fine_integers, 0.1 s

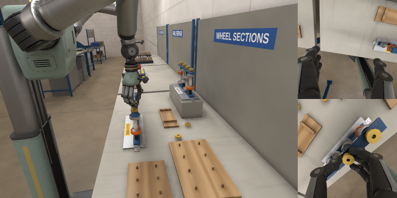R 393 -94 176, 1 0 -100, -75 -67 -1, 23, tips 0 -19 145, 23 13 145, 0 22 147, -23 12 145. L 425 331 301, 0 0 -100, 0 -100 0, 126, tips 0 76 145, 23 -74 147, 0 -74 147, -23 -74 147. Base. Camera 333 -915 488, 15 93 -35, 98 -17 -5
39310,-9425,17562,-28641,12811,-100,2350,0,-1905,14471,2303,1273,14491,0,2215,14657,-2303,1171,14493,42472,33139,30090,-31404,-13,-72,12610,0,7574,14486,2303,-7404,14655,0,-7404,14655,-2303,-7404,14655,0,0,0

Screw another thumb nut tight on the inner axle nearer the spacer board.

39270,-9571,17503,-24799,19269,-108,808,0,-1337,14220,2303,1511,14573,0,1615,14557,-2303,1371,14593,42471,33136,30121,-31399,-16,-68,12610,0,7574,14486,2303,-7404,14655,0,-7404,14655,-2303,-7404,14655,3,11,5
